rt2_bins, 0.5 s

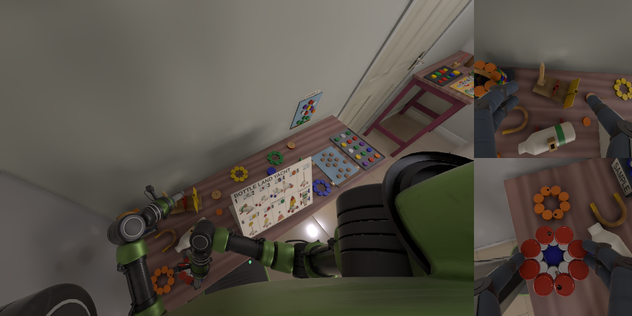R 166 154 962, 1 45 -89, 100 7 5, 84, tips 0 -50 145, 12 50 147, -12 52 146. L 419 184 1094, 56 4 -83, 20 -98 9, 99, tips 0 59 145, 12 -57 147, -12 -57 146. Base. Camera 99 -18 1783, 53 -15 -83, -27 -96 0

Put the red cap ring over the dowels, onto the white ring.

0 129 128 89 128 128 128 116 128 128 128 128 128 128 128 128 128 128 128 128 128 128 128 54 128 128 128 128 128 128 128 128 128 128 128 128
